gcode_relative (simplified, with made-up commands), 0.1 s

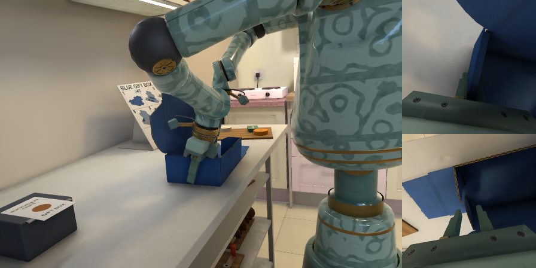R 419 -128 950, 23 2 -97, -6 100 1, 34. L 400 99 882, 34 2 -94, 6 -100 1, 9. Base. Camera 33 823 1173, 41 -89 -21, -91 -40 -8

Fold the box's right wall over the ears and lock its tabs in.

T1 G91 G1 X-0.4 Y-18.4 Z0.4 A2.6 B1.5 C0.0 S29.0
T2 G91 G1 X0.0 Y0.0 Z0.0 A0.0 B0.0 C0.0 S4.1
